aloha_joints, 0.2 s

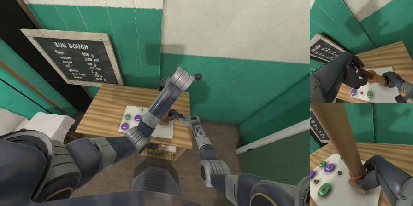R joints 2 21 -9 42 74 -44 -36, 529 -12 74, -14 73 -67, 98 18 0, 11, tips 15 30 124, 16 65 125, 6 45 62, -10 43 56, -22 42 51. L joints -34 42 -3 83 -31 -104 49, 532 -7 357, 1 -1 -100, -91 -42 0, 34, tips 15 -22 124, 21 -71 125, 4 -72 125, -12 -72 122, -28 -74 109. Torso joints 768. Base. Head 8 54. Camera 107 10 840, 58 8 -81, 14 -99 0
[-0.595, 0.741, -0.059, 1.455, -0.534, -1.807, 0.855, 0.36, 0.015, -0.022, 0.124, 0.021, -0.071, 0.125, 0.004, -0.072, 0.125, -0.012, -0.072, 0.122, -0.028, -0.074, 0.109, 0.042, 0.369, -0.164, 0.732, 1.299, -0.764, -0.621, 0.11, 0.015, 0.030, 0.124, 0.016, 0.065, 0.125, 0.006, 0.045, 0.062, -0.010, 0.043, 0.056, -0.022, 0.042, 0.051, 0.768, 0.000, 0.000, 0.000, 0.141, 0.942]

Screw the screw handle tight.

[-0.667, 0.867, -0.018, 1.224, -0.696, -1.963, 1.227, 0.33, 0.015, -0.025, 0.124, 0.021, -0.068, 0.125, 0.004, -0.068, 0.125, -0.012, -0.068, 0.122, -0.028, -0.070, 0.109, 0.043, 0.367, -0.164, 0.735, 1.300, -0.764, -0.623, 0.00, 0.018, 0.065, 0.108, 0.023, 0.028, 0.105, 0.006, 0.045, 0.063, -0.011, 0.043, 0.056, -0.022, 0.042, 0.051, 0.768, 0.000, 0.000, 0.000, 0.141, 0.943]
